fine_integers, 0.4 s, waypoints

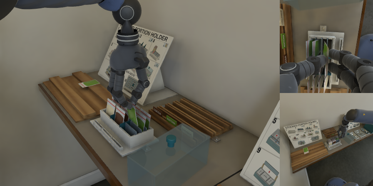R 677 -214 146, 1 0 -100, -100 -5 -1, 0, tips 0 -10 176, 15 12 177, -15 13 177. Base. Camera 343 -853 518, 45 78 -44, 86 -50 -1
67748,-21419,14637,-22667,21641,-142,15,0,-1020,17558,1517,1235,17691,-1517,1256,17700,0,0,0

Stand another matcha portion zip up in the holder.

67873,-21390,12132,-22665,21638,-133,0,0,-540,17353,1517,957,17589,-1517,978,17600,4,-5,3
